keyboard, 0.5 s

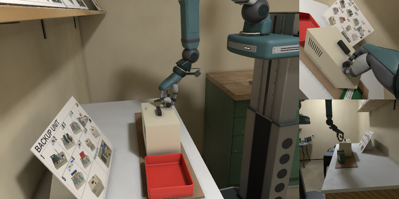R 65 399 1019, -1 100 2, -95 0 -31, 9, tips 15 30 124, 15 64 125, 7 44 63. Camera 587, -2 35 94, 100 5 0

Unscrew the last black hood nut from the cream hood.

> z4 thumb 0 -8 1 index -1 9 2 middle 0 0 4
